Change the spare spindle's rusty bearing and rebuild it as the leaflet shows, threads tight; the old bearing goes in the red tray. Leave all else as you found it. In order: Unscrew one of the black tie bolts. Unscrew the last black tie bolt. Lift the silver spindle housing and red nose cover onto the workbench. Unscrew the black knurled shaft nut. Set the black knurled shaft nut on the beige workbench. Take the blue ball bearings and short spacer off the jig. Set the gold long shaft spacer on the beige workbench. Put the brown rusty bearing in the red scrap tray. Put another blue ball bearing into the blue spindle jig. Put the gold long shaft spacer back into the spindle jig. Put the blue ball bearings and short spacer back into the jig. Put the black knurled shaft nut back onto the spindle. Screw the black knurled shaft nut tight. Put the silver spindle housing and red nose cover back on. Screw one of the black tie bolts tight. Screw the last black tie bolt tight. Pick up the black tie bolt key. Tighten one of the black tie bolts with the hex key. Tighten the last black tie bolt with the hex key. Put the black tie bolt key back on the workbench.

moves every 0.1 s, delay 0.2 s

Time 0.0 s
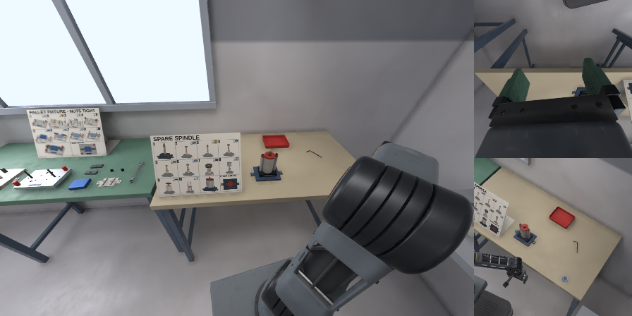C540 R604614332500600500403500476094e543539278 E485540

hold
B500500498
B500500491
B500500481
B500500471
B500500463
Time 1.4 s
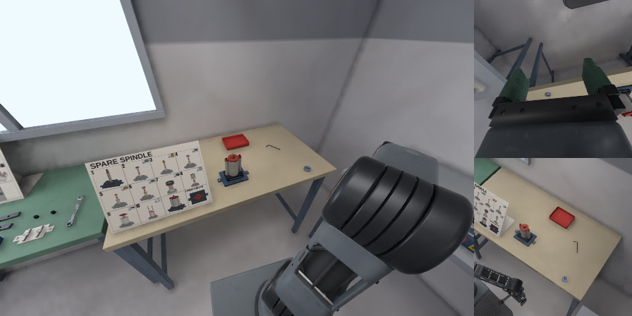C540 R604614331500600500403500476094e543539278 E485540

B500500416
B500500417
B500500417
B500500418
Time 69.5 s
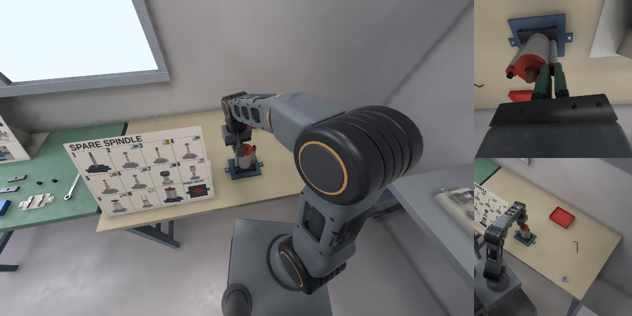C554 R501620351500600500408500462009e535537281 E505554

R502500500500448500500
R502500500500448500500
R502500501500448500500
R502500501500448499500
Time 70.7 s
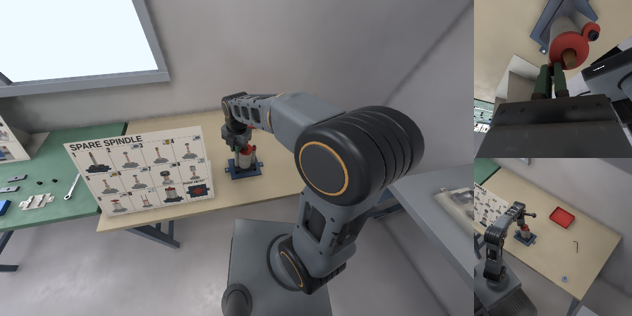C554 R501620351500600500587500450009e535536281 E505554

R501500503501491500500
R500500501500530500500
R500499500500548500500
R500500500500552500500
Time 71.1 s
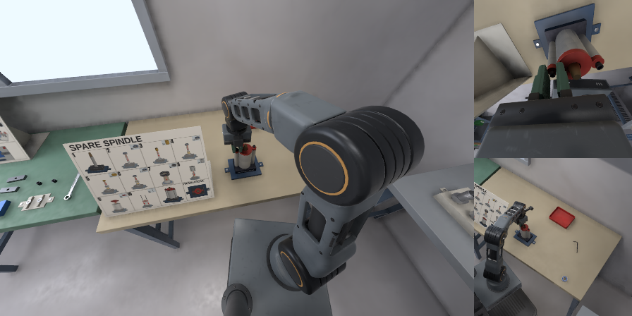C554 R501620351500600500600500509015e535537281 E505554

R500500500500552500500
R500500500500552500500
R500500500500553500500
R500500500500552500500
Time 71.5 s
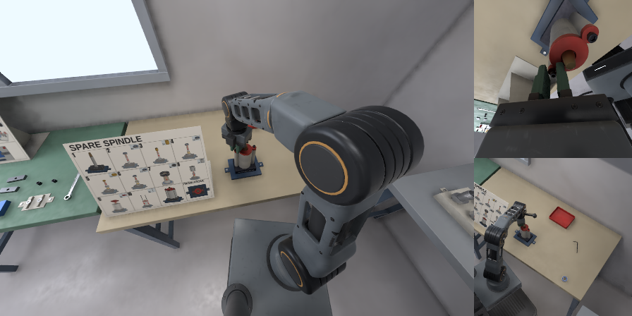C554 R501620351500600500580500440015e535537281 E505554

R500500500500552500500
R500500500500552500500
R500500500500552500500
R500500500500552500500
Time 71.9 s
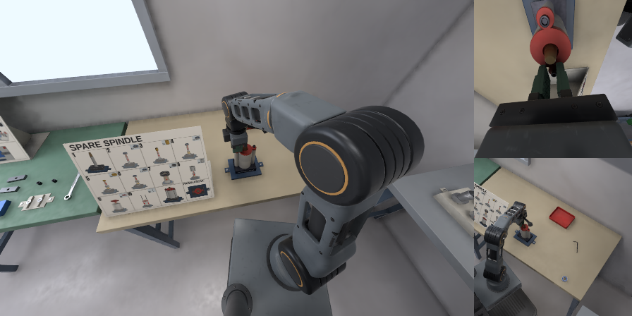C554 R501620351500600500514500401015e535537281 E505554

R500500500500552500500
R500500500500552500500
R500500500500551500500
R500500500500552500500
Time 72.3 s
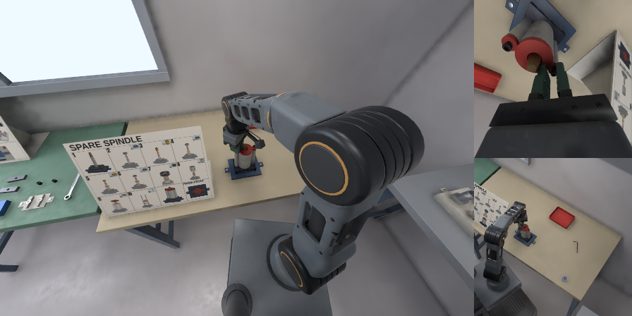C554 R501620351500600500440500420015e535537281 E505554

R501500500500552500500
R501499500500552500500
R500499500500552500500
R500500500500552500485
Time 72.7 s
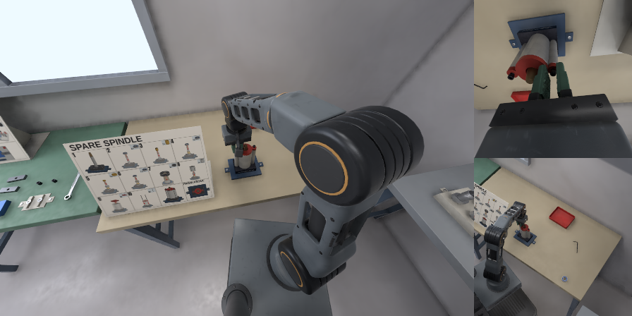C554 R501620351500600500401500484015e535537281 E505554

R500501500500552500500
R500500500500548500500
R500500500500531500500
hold
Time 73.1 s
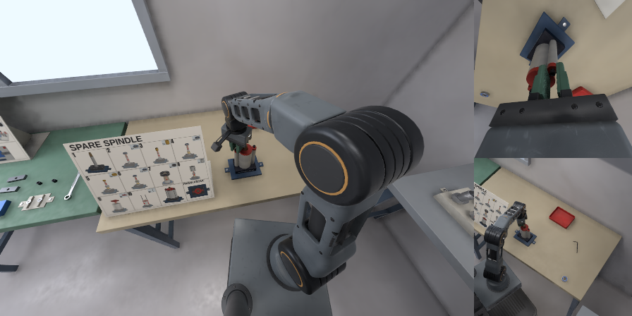C554 R502620351500600500418500558015e535537281 E505554

hold
hold
hold
hold
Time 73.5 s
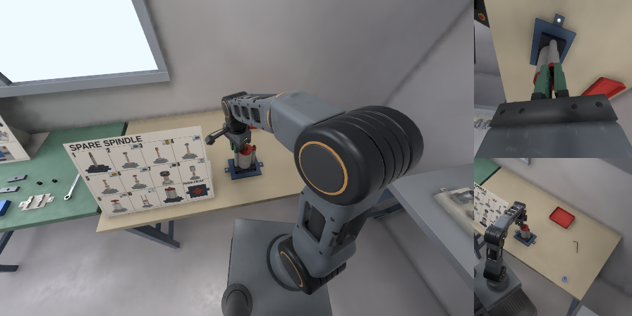C554 R502620351500600500437500578009e535537281 E505554

R500500500500478500500
R500500500500457500500
R500500500500449500500
R500500500500448500500
R500500500500448500500
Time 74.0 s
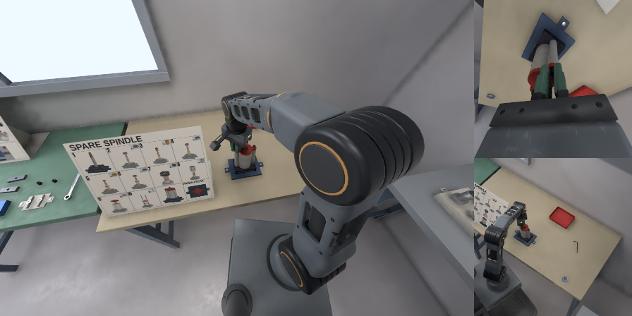C554 R502620351500600500416500555009e535537281 E505554

R500500500500448500500
R501500500499448500500
R501500500499448500500
R501500500500447500500
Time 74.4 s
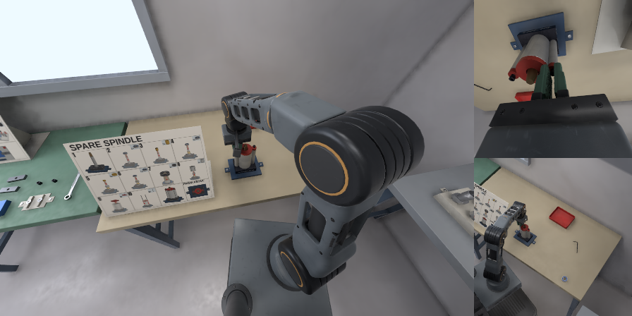C554 R501620351500600500404500472009e535536281 E505554

R501500500500448500500
R501500500500448500500
R502500500500448500500
R502500501500448500500
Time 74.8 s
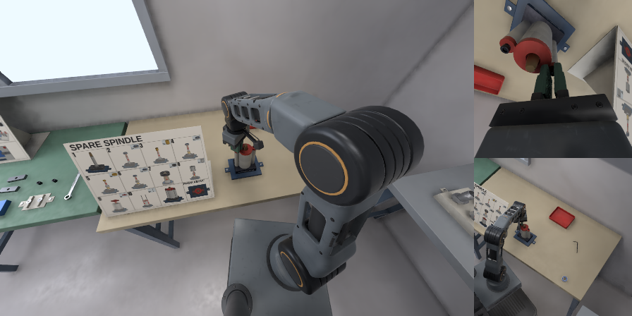C554 R501620351500600500452500412009e535537281 E505554

R501500501500449500500
R502499501500448500500
R502499501500447500500
R502499501501448500500
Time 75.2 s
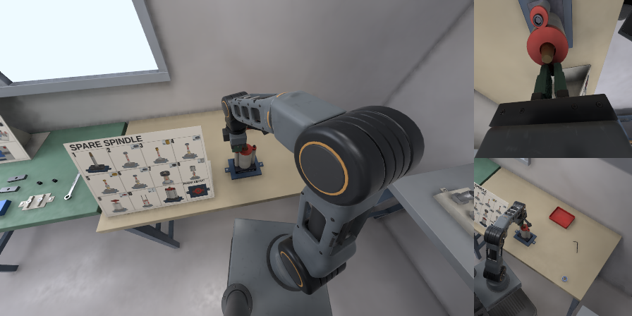C554 R501620351500600500526500404009e535537281 E505554

R501499502501449500500
R501499502501448499500
R501499502500448500500
R501499502500448500500
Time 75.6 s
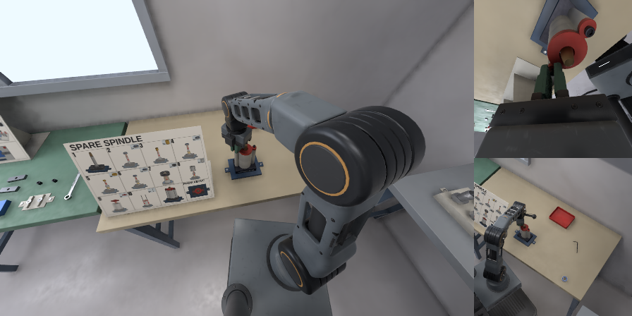C554 R501620351500600500586500450009e535536281 E505554

R501499502501452500500
R501499502501470500500
R500499502500489500500
hold
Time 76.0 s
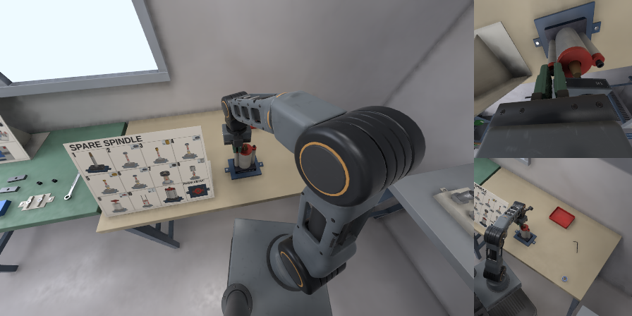C554 R501619351500600500598500519009e535536281 E505554

hold
R500501502
R500501502501501501510
R500501502501501500507
hold
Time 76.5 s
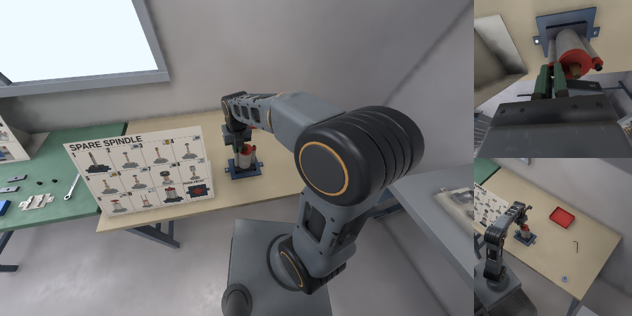C554 R501619351500600499597500524009e535537281 E505554

hold
hold
hold
hold
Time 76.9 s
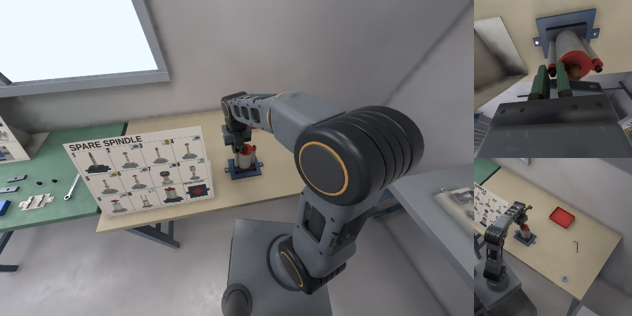C554 R501620351500600500597500523016e535537281 E505554

hold
R501491500
R501484501500503500508
R503485501500513501500
R504491501500525500520
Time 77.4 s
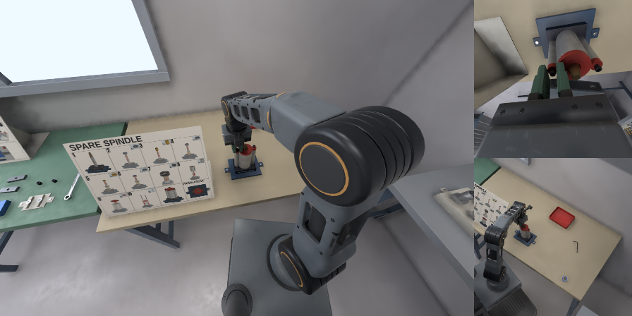C554 R502618351500600500597499523016e535536280 E505554

R506495501500536500500
R508498502500544500523
R510500502500548500500
R510500502500550500519
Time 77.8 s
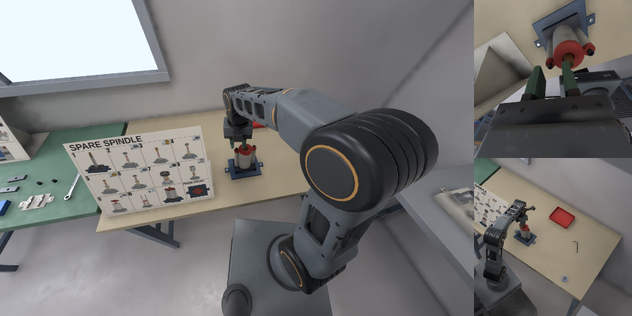C554 R503614352500600500599500489035e537536279 E505554

R509500502500550500500
R508501502500550500514
R508504501500543500500
R507507501500534500500
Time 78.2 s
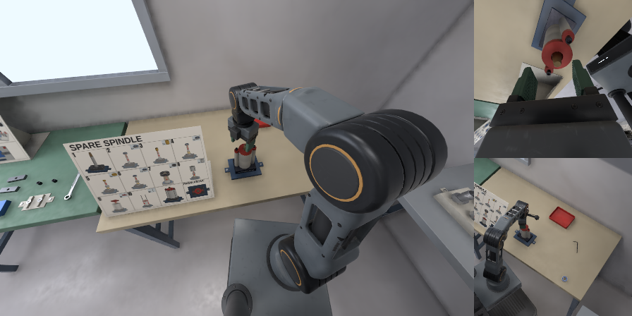C554 R507614352500600500567500425063e538536279 E505554

R504513501500521500500
R501518501500510500503
R500521500
R501522499
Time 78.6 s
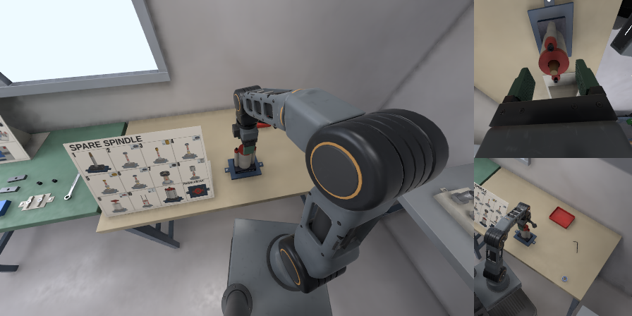C554 R510617353500600500521500402072e538536279 E505554

R500522500500500500500
R500520500500500500470
R500513500
hold
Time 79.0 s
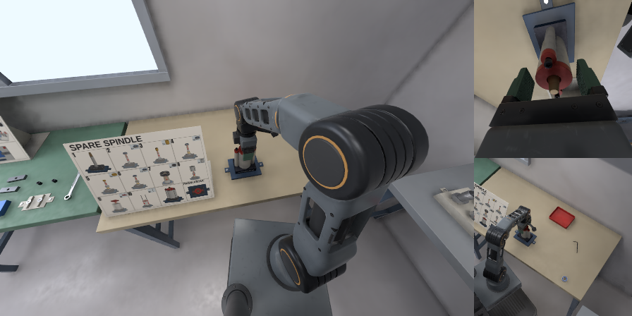C554 R510626353500600500518500402075e537537283 E505554

hold
hold
hold
R500500500
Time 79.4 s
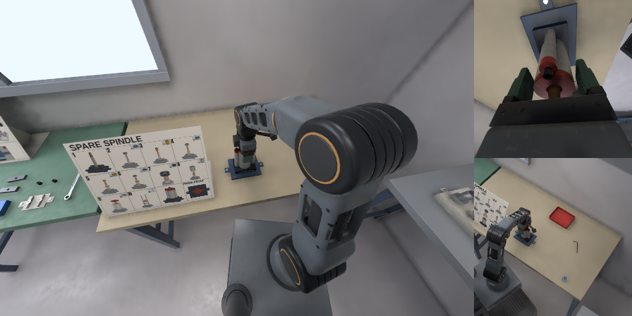C554 R510630353500600500519500402068e536537284 E505554

hold
hold
hold
R500495500
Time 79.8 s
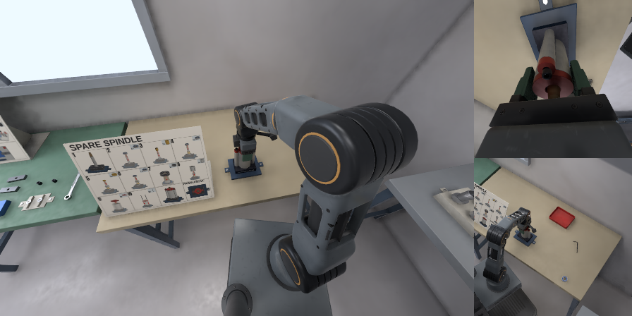C554 R510630353500600500519500402056e536537284 E505554

R500491500
R500491500
hold
R500497500
hold
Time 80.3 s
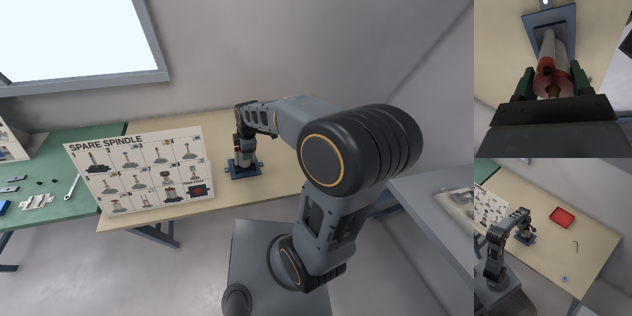C554 R510627353500600500519500402056e537537283 E505554

hold
hold
R500484500
R500469500
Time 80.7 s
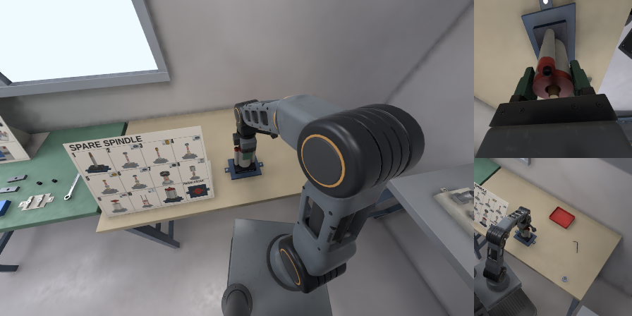C554 R510627353500600500519500402056e537537283 E505554

R500458500
R500456500
R500455501
R500455501
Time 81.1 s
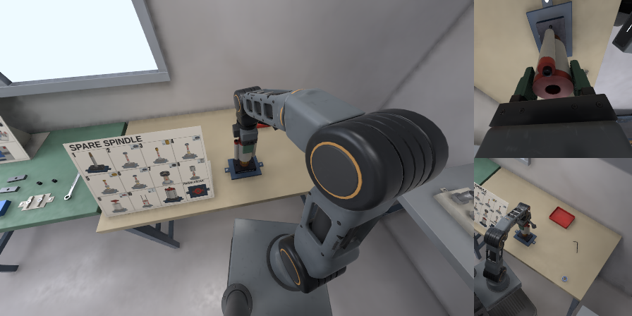C554 R510614353500600500519500402056e538536279 E505554

R502460501500501500500
R504465502500504500500
R512478506500511500500
R520490512500518500500
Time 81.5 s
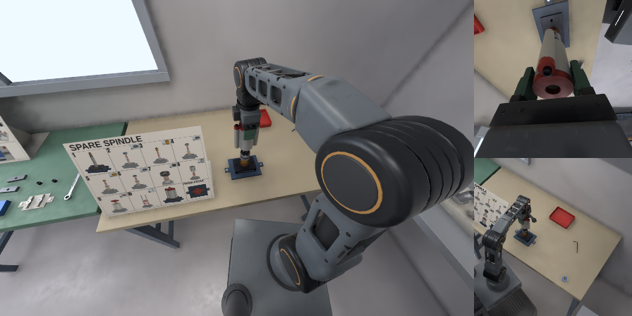C554 R511597353500600500518500402056e540535275 E505554

R529504517500524500500
R534514519500529499500
R539520521500534499500
R542523523500536500500
